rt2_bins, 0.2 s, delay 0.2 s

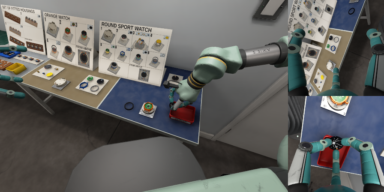R 391 -201 69, 13 23 -97, 76 -65 -6, 27, tips 0 -20 145, 20 11 145, -19 11 146. L 459 335 255, 35 -72 -59, -94 -28 -21, 142, tips 0 82 147, 71 -41 147, -71 -41 147. Base. Camera 102 -13 498, 64 -10 -76, -16 -99 0

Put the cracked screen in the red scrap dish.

0 126 122 127 133 131 114 233 128 128 128 128 128 128 128 128 128 128 128 128 128 128 128 0 128 128 128 128 128 128 128 128 128 128 128 128
